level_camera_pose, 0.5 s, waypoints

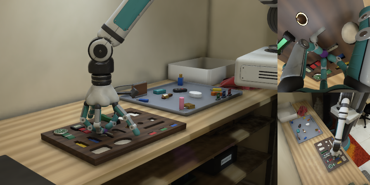R -112 368 993, 0 100 0, -71 0 -70, 21, tips 0 -19 133, 112 -36 129, 11 15 133, -11 15 133, -113 -36 129. Base. Camera 1179, 0 24 97, 100 1 0
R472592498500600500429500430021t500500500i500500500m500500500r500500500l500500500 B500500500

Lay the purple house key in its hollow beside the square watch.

R472593498500600500429500429006t500504497m498497498r501498499l500500501
